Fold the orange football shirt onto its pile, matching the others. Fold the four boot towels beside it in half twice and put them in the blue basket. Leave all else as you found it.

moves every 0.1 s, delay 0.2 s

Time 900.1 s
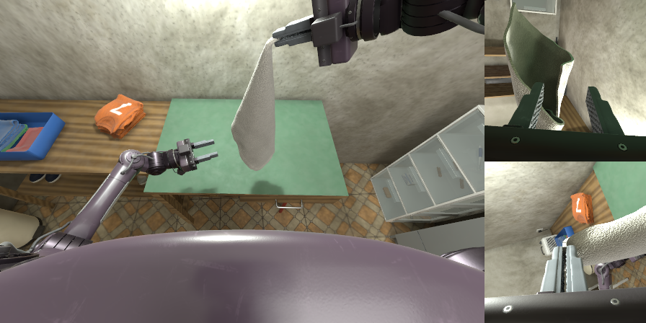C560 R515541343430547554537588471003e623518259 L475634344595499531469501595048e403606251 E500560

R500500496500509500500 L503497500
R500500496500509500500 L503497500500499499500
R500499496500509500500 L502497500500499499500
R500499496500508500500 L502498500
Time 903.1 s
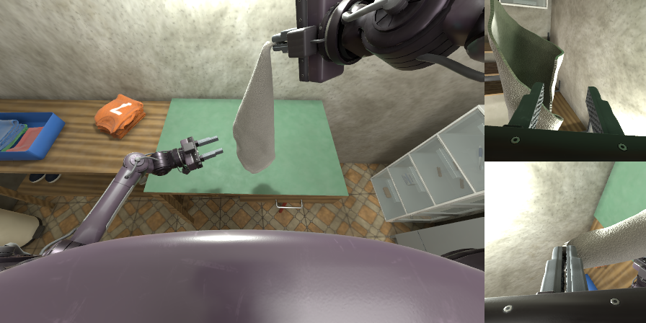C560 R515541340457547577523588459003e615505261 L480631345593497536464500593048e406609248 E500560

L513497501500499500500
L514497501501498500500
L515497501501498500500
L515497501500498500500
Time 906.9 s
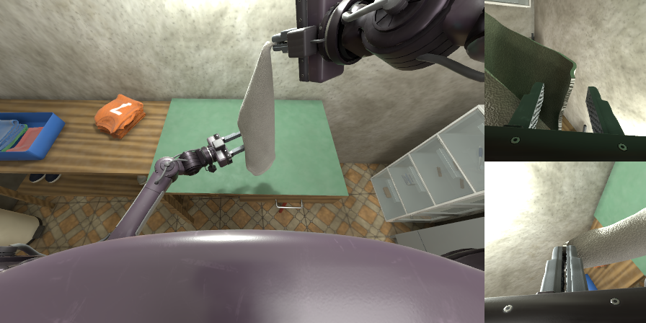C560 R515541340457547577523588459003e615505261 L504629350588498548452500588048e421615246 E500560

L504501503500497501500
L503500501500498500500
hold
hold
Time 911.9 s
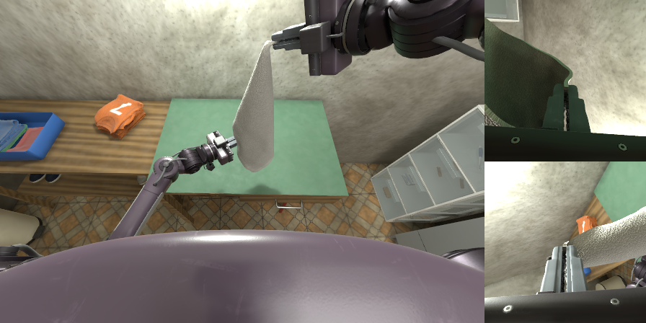C560 R515542342436545562532589468003e622518258 L501627352584508553447493585003e419615244 E500560

R499500501501488501500 L492495499501500504500
R499500500501487501500e500503501 L491495499501499505500
R499500500501487501500 L491495499501499505500
R499499500501487501500 L490495499502499505500
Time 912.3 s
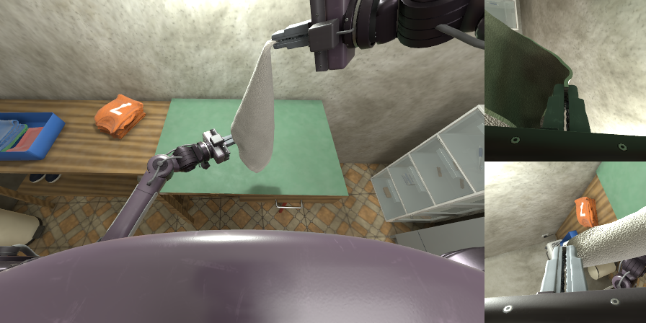C560 R515542343426544551536590474003e623521258 L498626352583513554447489584003e416614243 E500560

R499501501501486500500 L489495499502499505500
R499501501501486500500 L489495499501499505500
R499501500501486501500 L489495498501500505500
R500501500500485501500 L488495498501499506500
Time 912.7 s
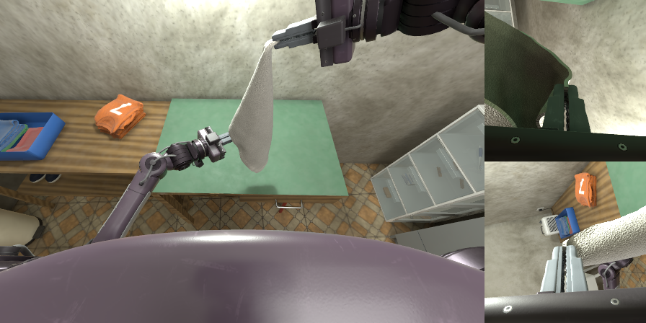C560 R515543344417543535539590483003e623521261 L494624352581518555447484583003e412612242 E500560

R500501500500485501500 L488494499501499506500
R499501500501485501500 L488495499501499505500
R499502501501484501500 L487495499501499505500
R500502501502485501500 L486496499501499506500
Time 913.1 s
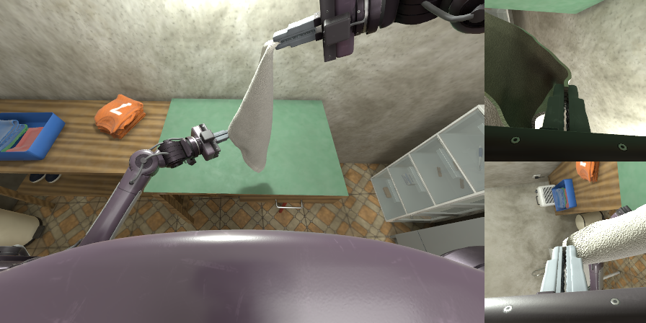C560 R515543344410542515541591492003e621521266 L489622352579524557448478582003e408611242 E500560

R500502502507489501500 L485495499502499507500
R500502502512493501500 L484495499502499509500
R500503503515495501500e498497502 L484495500502499510500
R500505504517496502500 L482494501502499510500e492494505
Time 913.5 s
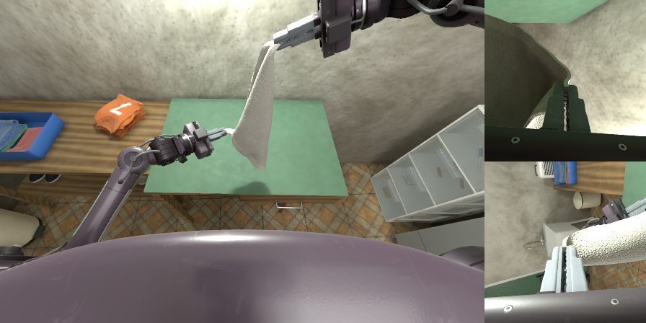C560 R515545346408540503540591508003e618520270 L483620351575532558449471581003e404608241 E500560

R500507505517497502500 L480495502501499510500
R500509505517497502500 L480495503501499510500
R500509505518497502500 L479495504502498510500
R500510505518497502500e502510503 L478495505502498510500
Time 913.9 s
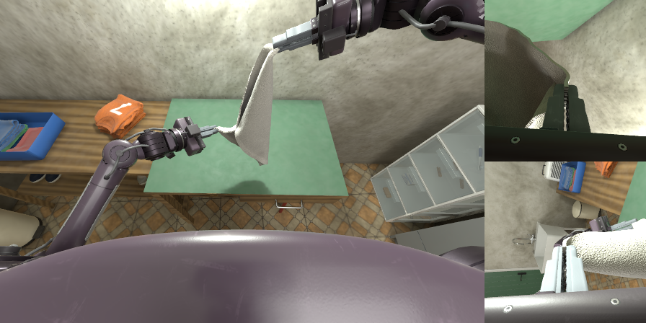C560 R515548349407536507536587533003e618520270 L474619353568542560453462580003e399604243 E500560

R500511504517497502500e501511505 L478495504502499510500
R500512504517496502500 L477495505502499510500
R500512504518496502500 L478496505502499510500
R500514505518497502500 L478496505502498510500
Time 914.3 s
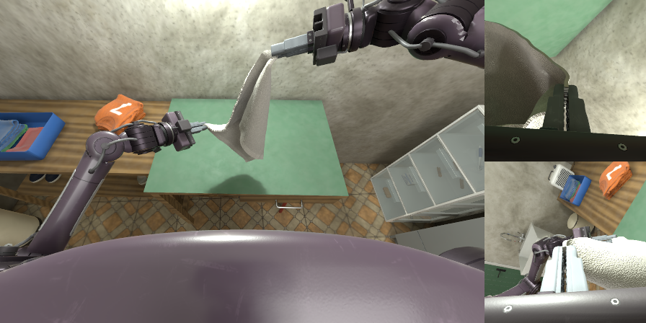C560 R515553351405531511531576557003e619524271 L465617355560550563458453577003e393600245 E500560

R500514504517497502500e500513506 L479496505502498510500
R500514504517497502500 L480497504502499510500
R500514505517497502500 L481497504501499510500
R499515504515497502500 L482497504501498510500
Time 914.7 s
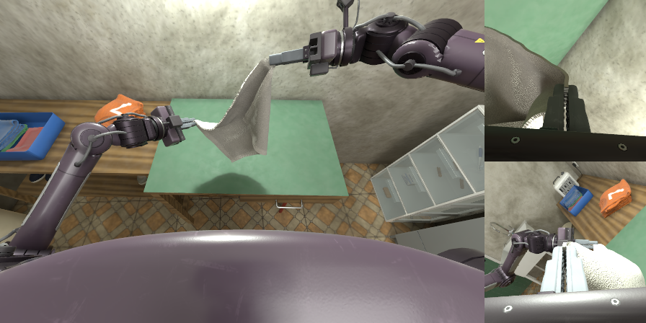C560 R515561354404524514526557578003e620529273 L454615358549557566464444575003e389596246 E500560

R499516504512499501500 L484498504502499509500
R500516505510501500500 L484498503502499509500
R500517505509501500500 L484497503502499509500
R499518504508501500500e497512508 L485497503502499509500
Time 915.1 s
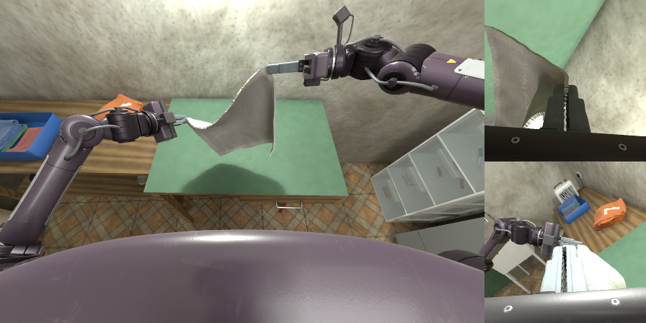C560 R515567356403520517524544587003e619531275 L448615360540562568470439573003e387592248 E500560

R499519504507502500500 L486498503501499508500
R500521505507502500500 L486498503501499508500
R500521505508501500500 L486497503502498509500
R499521505508501500500 L487497503502498508500
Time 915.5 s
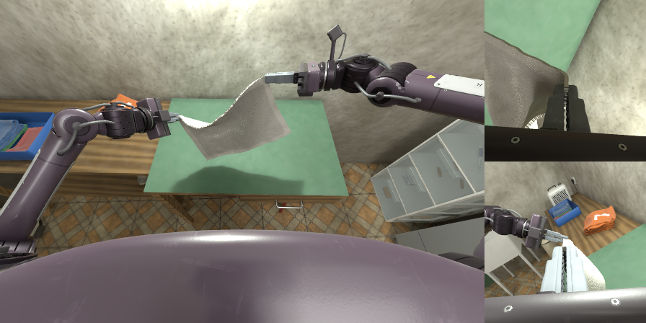C560 R515576359404518521526534590003e618536278 L441614362531565569477434572003e385589250 E500560

R499521505507502500500 L488498503501499508500
R499522504507502500500 L488498503501499508500
R499522504507501500500 L488498502501499507500
R500522504507501500500 L489498502501499507500
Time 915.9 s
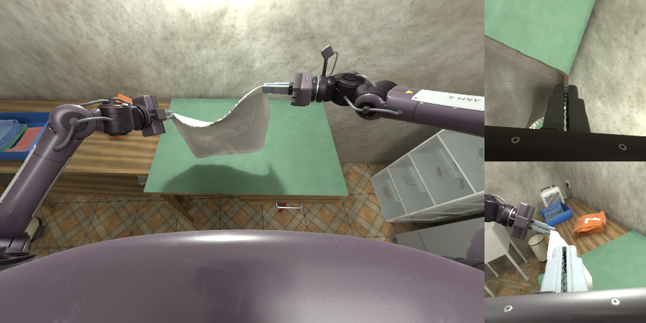C560 R514587362404515525528522593003e616540281 L435613364520567571484430570003e383587251 E500560

R499521504507501500500 L490498502502499507500
R499521504506501500500 L491498502502500507500
R499520503506501500500 L491498502501500507500
R500520503506501500500 L491498502501499506500
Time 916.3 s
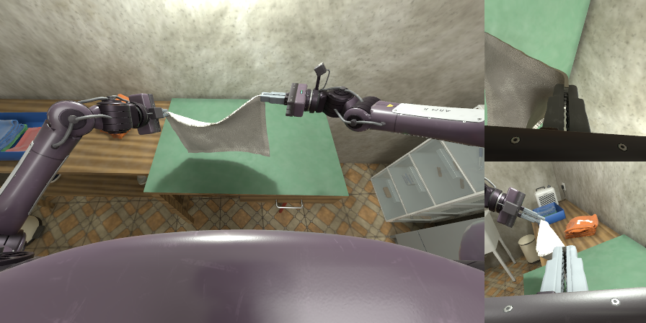C560 R514597364405513527529514595003e613546285 L431613365513568573491428569003e382585252 E500560

R500520503505501500500 L492499501501499506500
R500519503505501500500 L493498501501499506500
R499517503505501499500e490510509 L493498502501499505500
R499517503505501499500e489511509 L494499502501500505500
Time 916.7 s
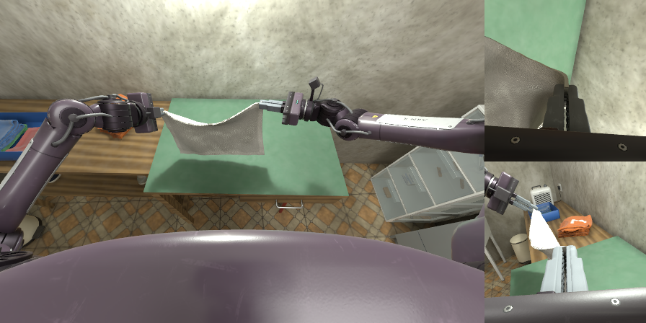C560 R513606366405511530530506595003e610552288 L427612367506568574496427568003e382584253 E500560

R499516503505501500500e490513507 L494499501501500505500
R500514501504501500500 L495499500501499504500
R500507500
L500499499
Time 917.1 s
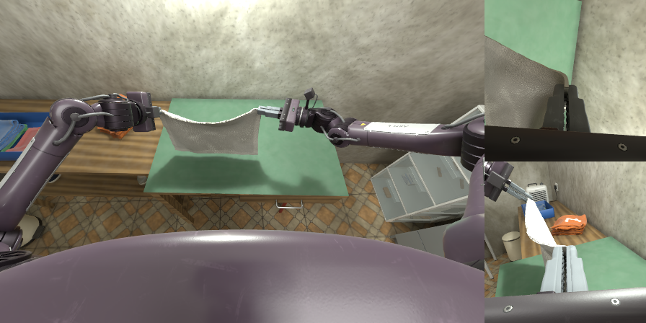C560 R513613368405509531531500595003e606557290 L425613368501567574500426567003e382584253 E500560

hold
hold
hold
hold
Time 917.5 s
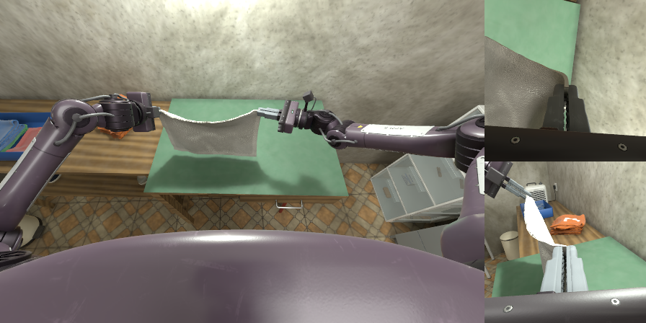C560 R513613368406509531532500595003e606557291 L425613368501567574500426567003e382584253 E500560

hold
hold
hold
hold
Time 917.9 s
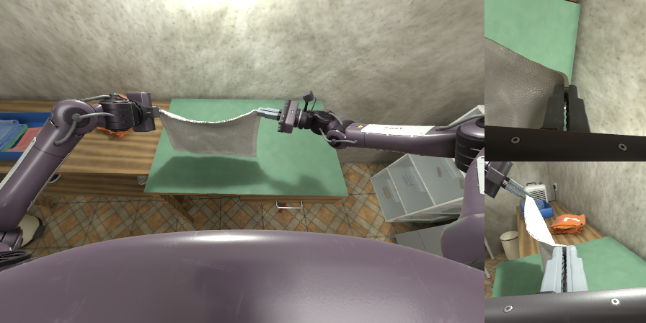C560 R513613368405509531532500595003e606557291 L425613368501567574500426567003e382584253 E500560

hold
hold
hold
hold
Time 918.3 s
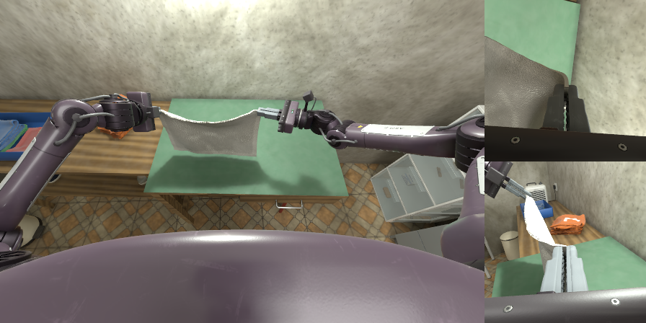C560 R513613368405509531532500595003e606557291 L425613368501567574500426567003e382584253 E500560

hold
hold
hold
hold
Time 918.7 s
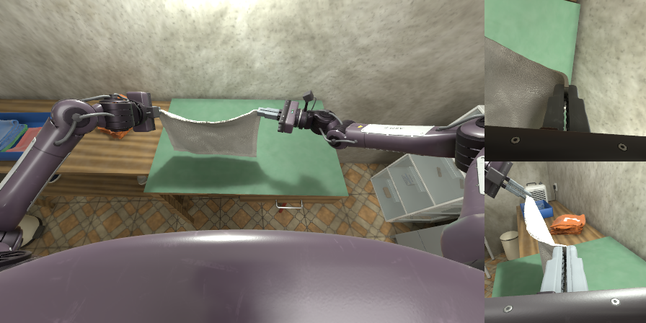C560 R513613368405509531532500595003e606557291 L425613368501567574500426567003e382584253 E500560

hold
hold
hold
hold
